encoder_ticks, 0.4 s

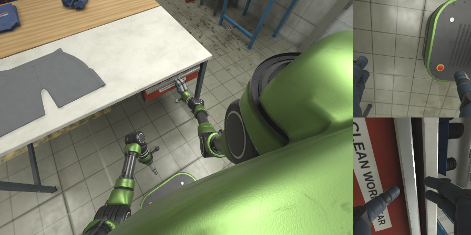R joints 30 9 55 85 -25 -98, 652 -423 739, 97 -3 25, -25 1 97, 38, tips 0 -28 146, 12 27 146, -12 27 146. L joints -35 6 72 23 -111 37, 340 -14 600, 0 0 -100, -100 0 0, 126, tips 0 75 145, 12 -74 147, -12 -74 147. Torso joints 557. Base. Head -34 62. Camera 86 -37 1544, 39 -26 -89, -56 -83 0
2389,2153,2673,3016,1758,937,38,0,-28,146,12,27,146,-12,27,146,1645,2117,2870,2315,785,2474,126,0,75,145,12,-74,147,-12,-74,147,557,0,0,2048,1661,2756

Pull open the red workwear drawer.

2381,2180,2629,3068,1766,886,38,0,-28,146,12,27,146,-12,27,146,1645,2117,2870,2315,785,2474,126,0,75,145,12,-74,147,-12,-74,147,557,0,0,2048,1661,2756
